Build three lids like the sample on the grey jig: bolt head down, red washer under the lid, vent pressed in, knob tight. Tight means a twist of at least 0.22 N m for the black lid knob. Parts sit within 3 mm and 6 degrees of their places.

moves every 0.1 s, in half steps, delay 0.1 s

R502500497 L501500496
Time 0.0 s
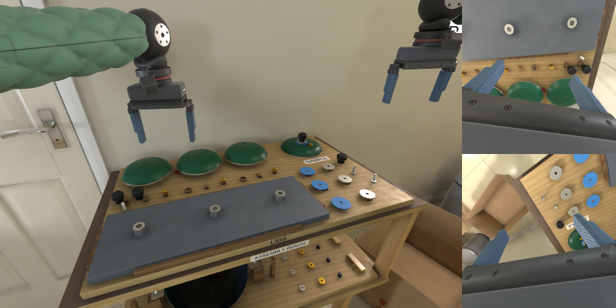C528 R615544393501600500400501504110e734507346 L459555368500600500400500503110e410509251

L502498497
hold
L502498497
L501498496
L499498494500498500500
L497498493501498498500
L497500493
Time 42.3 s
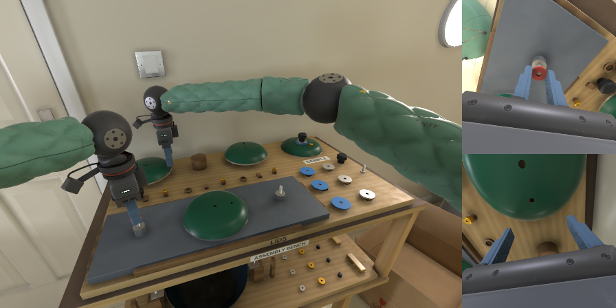C528 R438598424500600500472500596090e559536380 L438596347500600500448500586024e363530246

hold
hold
L504496498502500501500
hold
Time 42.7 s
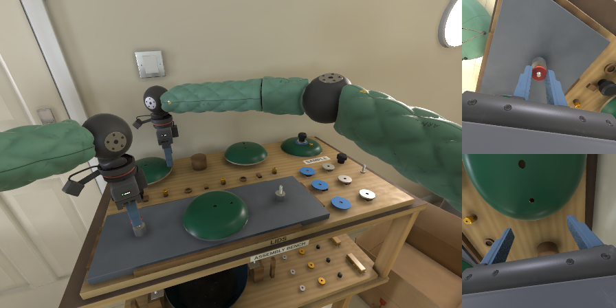C528 R438598424500600500472500596090e559536380 L438596347500600500448500586024e363531246

hold
L503514499
L503528499
L503526499
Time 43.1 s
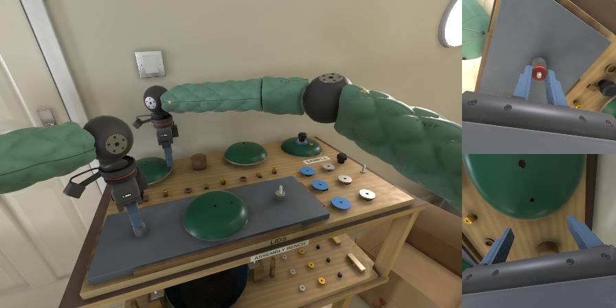C528 R438598424500600500472500596090e559536379 L438599347500600500448500586024e363532246

L503512499500500500515e500506510
Le500502507
L504498498
hold
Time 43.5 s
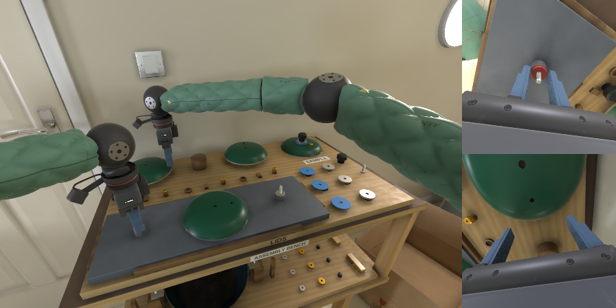C528 R439597424500600500472500596090e559535380 L438601347500600500448500586039e363532247

L501496498500500500540
L500480500500502500540
L498460503500502500530
L489442512500504500500
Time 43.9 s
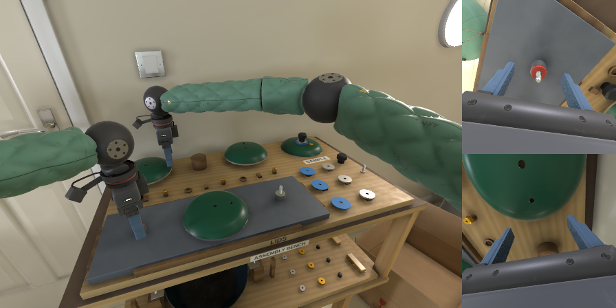C528 R438598424500600500472500596090e559535380 L437596348500600500449500586090e363531246

L476434525500506500500e505484506
L456438543500508500500e507482512
L444452556500508500500
L435468567500508500500
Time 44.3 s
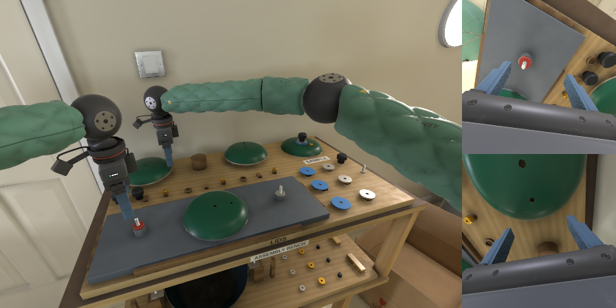C528 R439597424500600500472500596090e559535380 L429586355500600500453500588090e364527247

L436484572500508500500
L435494577502510501500e513500552
L440502578501510503500e513500555
L442508581501508503500e515506563
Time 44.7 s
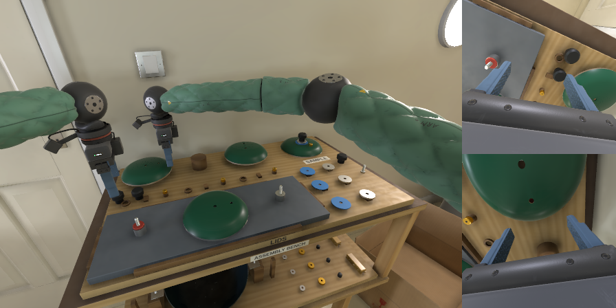C528 R438598424500600500472500596090e559536380 L415585372500600500460501591090e366526255

L449514582502508501500e517508570
L451516585502508501500e521508575
L455518588502508501500e524512582
L458522590502508501500e528516587
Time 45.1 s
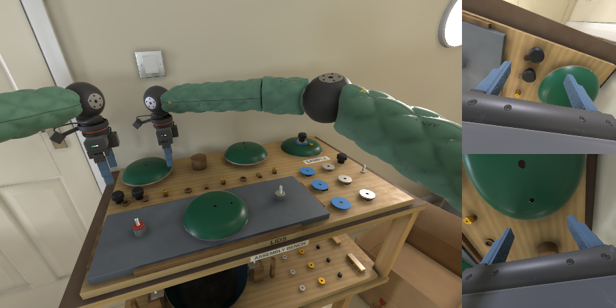C528 R438598424500600500472500596090e559535380 L404588389500600499465501594090e370526267

L465522587502508501500e531518589
L472524583502508501500e534522589
L479526573502508501500e533526583
L487528554502506501500e527528570
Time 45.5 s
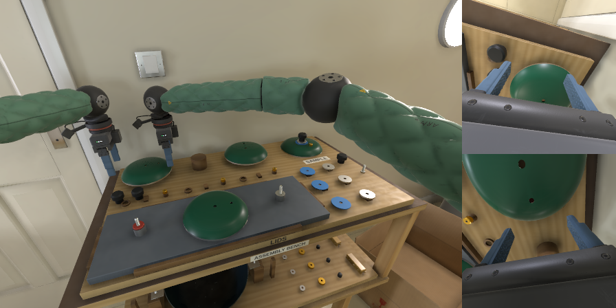C528 R438598424500600500472500596090e560535380 L397595408501600499471501596090e376528281

L492524533502504501500
L497514515
hold
hold
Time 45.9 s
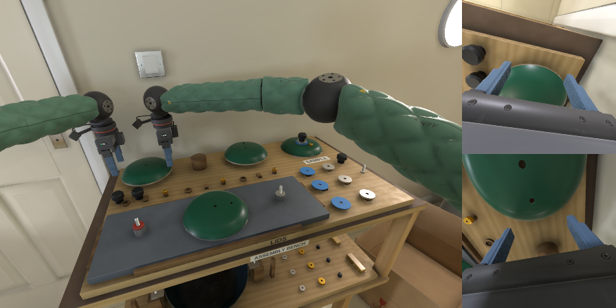C528 R438598424500600500472500596090e560535380 L396598412500600500472500596090e377530285

hold
hold
hold
R502516497 L504514498
R503532495 L504532498
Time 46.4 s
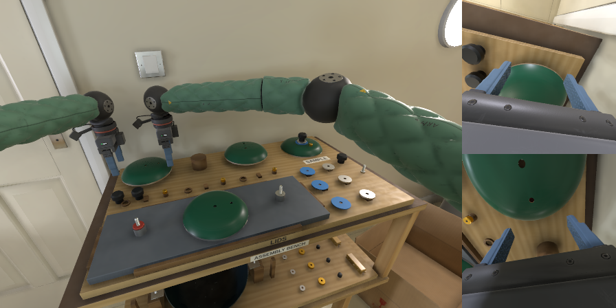C528 R438598424500600500472500596090e560536380 L396598412500600500472500596090e377530285

R502540497 L502540497
R501534498 L504534498
R499524497 L507520500
R496510495 L510510500
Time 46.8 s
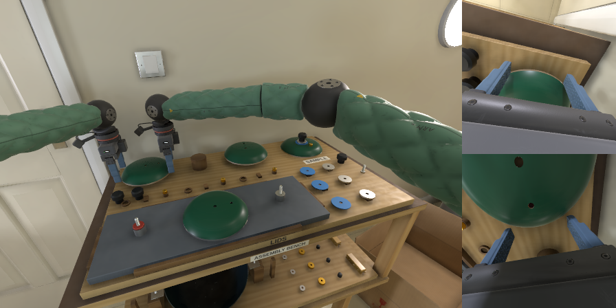C528 R438606424500600500472500596090e559540380 L396606412500600500472500596090e377534286

R493500495 L512500501e512510525
R492494494 L513494502
R493476495 L513474502
R496454492 L514454500
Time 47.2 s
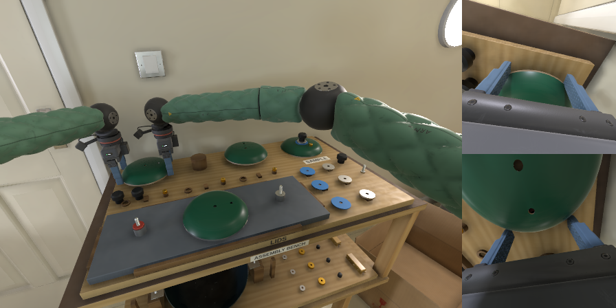C528 R437606424501600500472500596090e558539380 L397606412499600500472500596090e377533286

R497428483 L516426491e509486511
R500416471 L520414477e504480501
R510428439 L529426447e491484474
R519452409 L538452417e476498450
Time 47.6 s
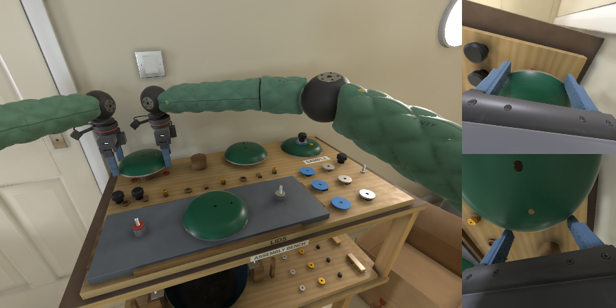C528 R438593421501600501472500596091e561531379 L398593409499600500472500596091e376526281

R524476390 L543476398e469508435
R527486383 L544488390
R527496383 L546496391
R526496380 L545496388e471524429
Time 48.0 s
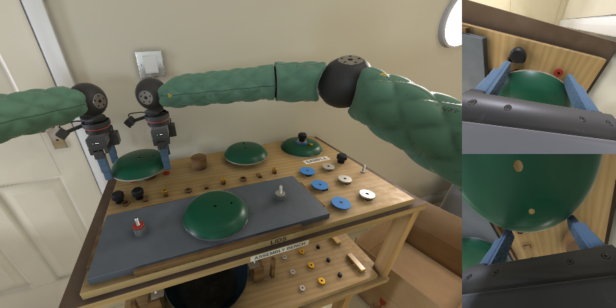C528 R444589399501600501473499596091e572525381 L404589387498600500471499596091e368528263

R528496381 L546496391e475518430
R529496379 L546496386e476524425
R528494381e501494498 L547494389e480526430
R527496383e497494498 L546496391e483528430
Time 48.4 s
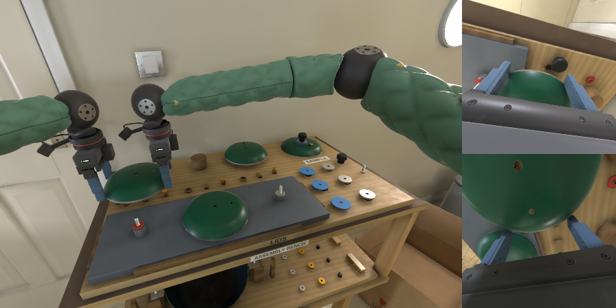C528 R452589373501600501473499596091e578520382 L412589361498600500471499596091e363531245

R524500390e492498497 L542500400e485528437
R521506403 L539508411e488530443
R513516431498498503500 L530518438
R505528457 L522530464
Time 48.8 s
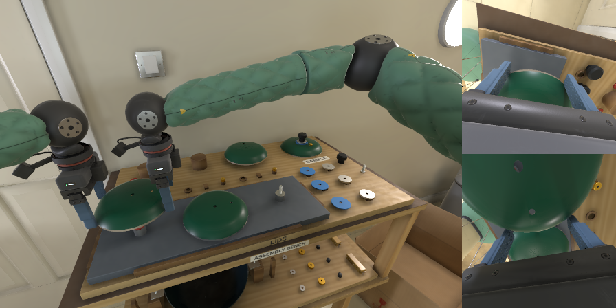C528 R457591355502600501474499596091e580517381 L417591343498600500472499596091e360536231

R499540477 L517540485499502497500
R495540489 L512542496
R495526494 L513526499
L513508499501502496500
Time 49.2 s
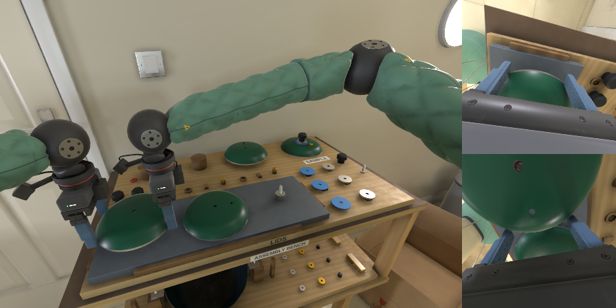C528 R458599353502600501474500597091e579521382 L418599342498600500472500596091e360539230

hold
L512494501
hold
hold
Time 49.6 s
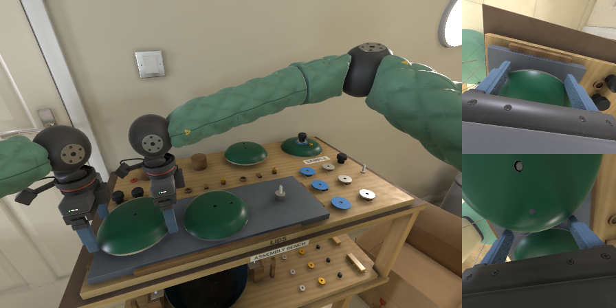C528 R458599353502600500474500596091e579521382 L418599341498600500472500596091e360539230

R493500493 L512500501
R494506491 L511506498
R494508491 L511508498
R495508494 L512508501
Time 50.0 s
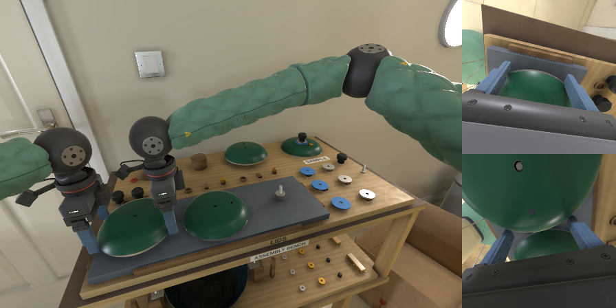C528 R458601353502600500474500597091e579522382 L418601341498600500472500596091e360540230

R493506495 L512506501
R493504495 L512506501
R493500495 L512502501
R495498494
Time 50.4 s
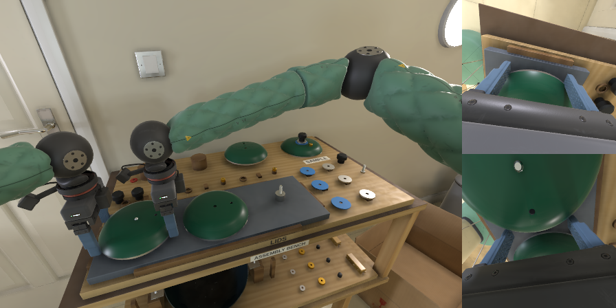C528 R458603353502600500474500596091e578523383 L418603341498600500472500596091e360541230

hold
hold
R493508495 L512508501
R493518495 L512520501
R493518495 L512518501
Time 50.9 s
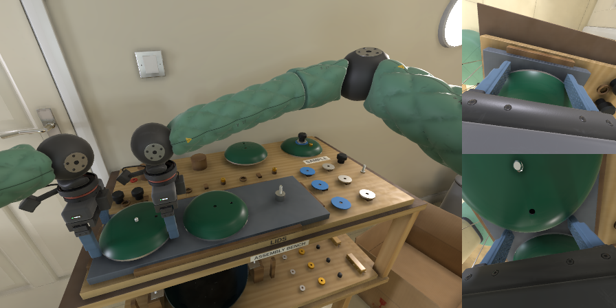C528 R458606353502600500474500596091e578524383 L418606341498600500472500596091e359542230

R496508495 L511508502
R503500495 L504500498e501500506
R510494500 L498496496
R511478505 L495496497
